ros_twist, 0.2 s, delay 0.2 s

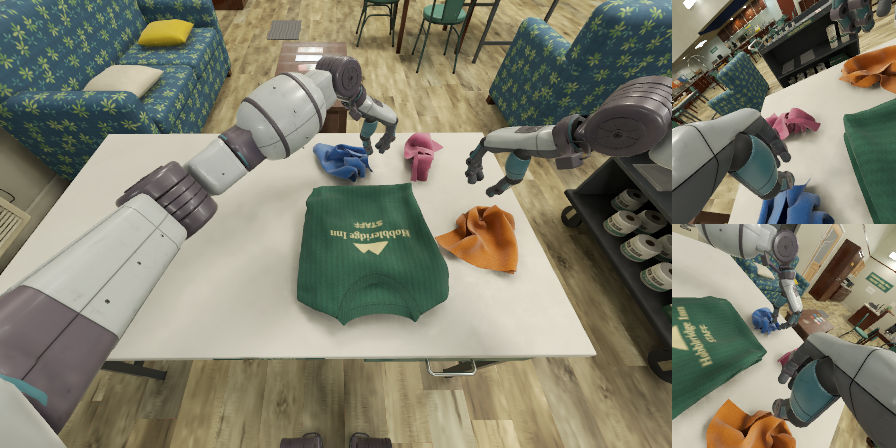R 614 -336 981, -1 0 -100, 87 50 0, 26, tips 22 35 153, 30 82 154, 6 81 154. L 839 -119 896, 0 0 -100, -38 93 0, 16, tips 22 -40 153, 30 -76 155, 6 -77 154. Base. Head 0 55. Camera 192 0 1422, 57 0 -82, 0 -100 0

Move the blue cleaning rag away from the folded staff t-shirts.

right_twist: {linear: {x: 0.000, y: 0.000, z: 0.000}, angular: {x: 0.00, y: 0.00, z: 0.00}}
right_gripper: {position: 0.026}
right_thumb: {thumb_x: 0.000, thumb_y: 0.000, thumb_z: 0.000}
right_index: {index_x: 0.000, index_y: 0.000, index_z: 0.000}
right_middle: {middle_x: 0.000, middle_y: 0.000, middle_z: 0.000}
left_twist: {linear: {x: -0.037, y: -0.019, z: -0.005}, angular: {x: 0.09, y: -0.13, z: 0.17}}
left_gripper: {position: 0.013}
left_thumb: {thumb_x: 0.000, thumb_y: -0.011, thumb_z: 0.000}
left_index: {index_x: 0.001, index_y: 0.010, index_z: 0.003}
left_middle: {middle_x: 0.000, middle_y: 0.008, middle_z: 0.000}
cmd_vel: {linear: {x: 0.000, y: 0.000}, angular: {z: 0.00}}
head: {pan: 0.00, tilt: 0.00}
